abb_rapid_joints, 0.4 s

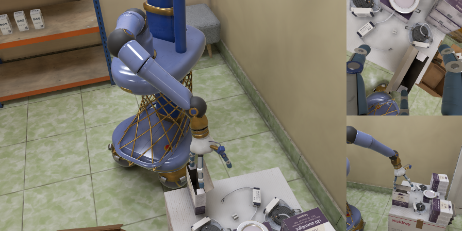R joints -24 69 52 86 97 -42 -24, 410 516 704, 22 31 -93, 69 -72 -7, 142, tips 0 -81 147, 71 41 147, -71 41 147. Torso joints 436. Camera 1099 824 1724, -60 -38 -70, -50 87 -5
MoveAbsJ [-23.9,68.6,52.3,86.3,97.1,-41.7,-24.3], vmax, fine, tool0;
g_MoveTo 142.1;
Set_thumb [0.0,-81.1,146.8];
Set_index [70.7,40.8,146.8];
Set_middle [-70.8,40.9,146.7];
Set_torso [436.4];

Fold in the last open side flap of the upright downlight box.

MoveAbsJ [-18.9,69.8,53.8,86.4,101.3,-42.3,-31.8], vmax, fine, tool0;
g_MoveTo 134.9;
Set_thumb [0.0,-77.2,148.1];
Set_index [65.4,37.8,148.4];
Set_middle [-65.5,37.9,148.3];
